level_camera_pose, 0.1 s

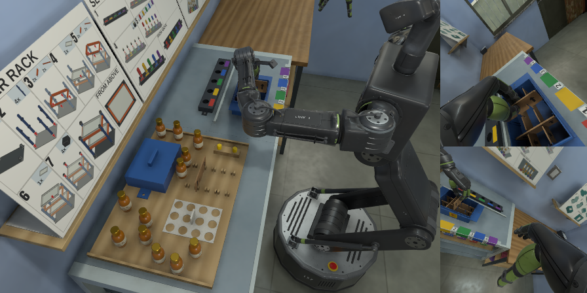R 462 611 1263, 0 100 0, -88 0 48, 96, tips 15 -12 123, 21 106 124, 4 106 125, -13 107 122, -28 104 102. L 139 828 1098, 5 100 8, -28 9 -96, 0, tips 15 -39 124, 24 -54 125, 6 -53 125, -10 -42 59, -21 -40 53. Base. Camera 1778, 0 75 66, 100 0 0
R615653566500600500412500548096t500500500i500500500m500500500r500500500l500500500 L535707525505600508472509404000t500500500i500500500m500500500r500500500l500500500 B500500500

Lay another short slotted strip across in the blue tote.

L535708525505599509473510404000t499495499i500502499m500502499
